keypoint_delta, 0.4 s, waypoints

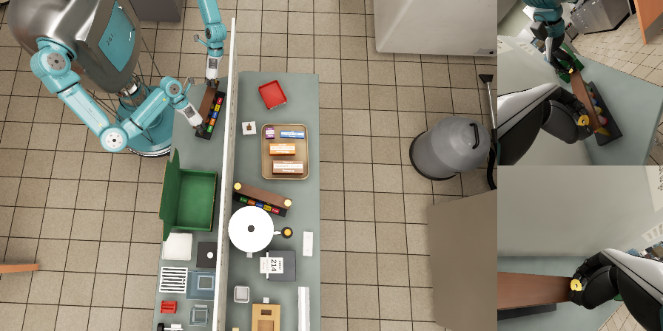R -213 1367 526, 0 100 0, 60 0 -80, 18, tips 15 31 124, 24 65 125, 6 63 125. L -152 1367 729, 1 100 0, 11 0 99, 18, tips 16 -29 125, 24 -62 126, 6 -63 125. Base. Camera 1504, 0 97 25, 100 0 0

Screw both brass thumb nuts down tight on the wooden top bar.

R501500500492499499507499501t500497500i500502500m500501500 L502499498492500506505500497t500502500i500498500m500497500 B500500500
